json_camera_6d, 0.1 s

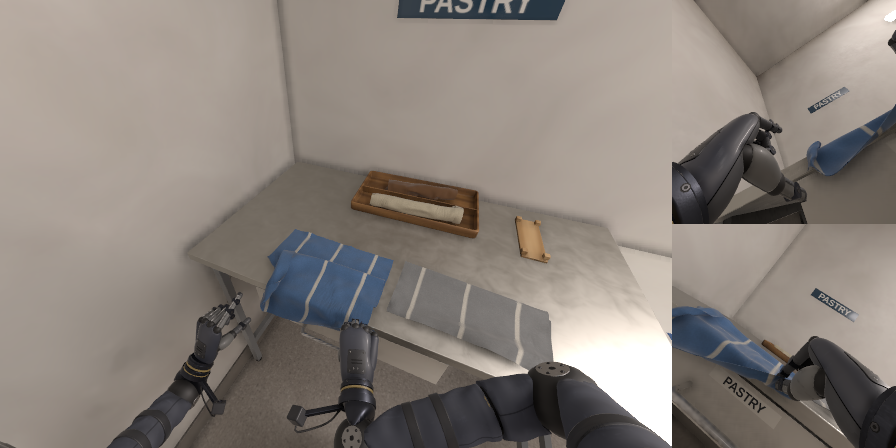R 32 241 602, 5 0 100, 4 -100 0, 0, tips 13 40 125, 17 51 126, 6 45 62, -10 43 56, -22 41 51. L -240 221 669, 53 -52 67, -1 79 62, 65, tips 15 7 124, 15 -102 125, 6 -44 74, -10 -40 66, -21 -39 60. Base. Head 11 40. Camera 1450, 0 -77 -64
{"right": {"position": [0.032, 0.241, 0.602], "rotation": [-0.998, -0.041, 0.049, 0.041, -0.999, -0.002], "gripper": 0.000, "thumb": [0.013, 0.040, 0.125], "index": [0.017, 0.051, 0.126], "middle": [0.006, 0.045, 0.062], "ring": [-0.010, 0.043, 0.056], "little": [-0.022, 0.041, 0.051]}, "left": {"position": [-0.240, 0.221, 0.669], "rotation": [0.848, 0.335, -0.410, -0.013, 0.787, 0.617], "gripper": 0.065, "thumb": [0.015, 0.007, 0.124], "index": [0.015, -0.102, 0.125], "middle": [0.006, -0.044, 0.074], "ring": [-0.010, -0.040, 0.066], "little": [-0.021, -0.039, 0.060]}, "base": [0.000, 0.000, 0.000], "head": [0.200, 0.699]}

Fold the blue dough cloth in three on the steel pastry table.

{"right": {"position": [0.032, 0.241, 0.602], "rotation": [-0.998, -0.042, 0.049, 0.042, -0.999, -0.003], "gripper": 0.000, "thumb": [0.019, 0.073, 0.109], "index": [0.023, 0.019, 0.109], "middle": [0.007, 0.044, 0.063], "ring": [-0.011, 0.042, 0.057], "little": [-0.021, 0.041, 0.052]}, "left": {"position": [-0.240, 0.221, 0.672], "rotation": [0.825, 0.336, -0.454, 0.004, 0.801, 0.599], "gripper": 0.048, "thumb": [0.015, -0.006, 0.125], "index": [0.015, -0.090, 0.125], "middle": [0.006, -0.044, 0.075], "ring": [-0.010, -0.041, 0.066], "little": [-0.021, -0.038, 0.060]}, "base": [0.000, 0.000, 0.000], "head": [0.198, 0.700]}
